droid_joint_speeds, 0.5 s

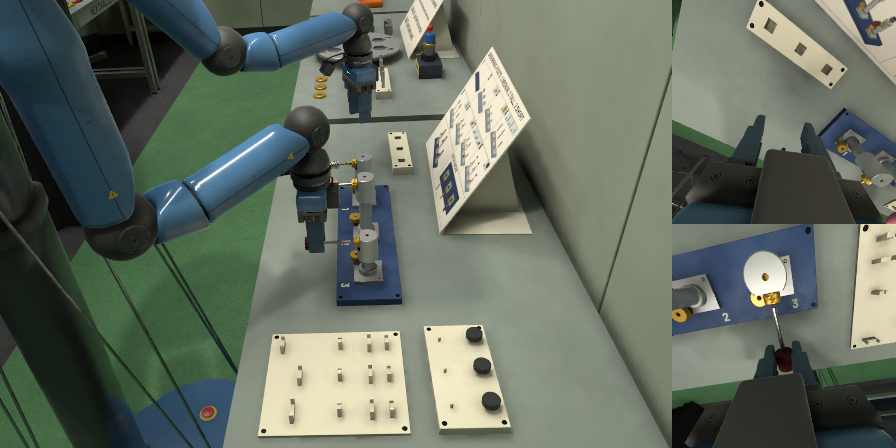R joints -24 -2 105 0 -103 39, 392 -75 101, 0 0 -100, -26 -97 0, 24. L joints 15 31 66 0 -98 -8, 601 356 142, 0 0 -100, 13 -99 0, 52. Torso joints 837. Base. Camera 257 -886 707, 17 80 -57, 97 -24 -5

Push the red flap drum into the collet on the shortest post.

[0.03, 0.03, -0.03, 0.00, 0.00, -0.03, 1.00, 0.00, 0.00, 0.00, 0.00, 0.00, 0.00, 0.44, 0.000, 0.000, 0.000, 0.000]
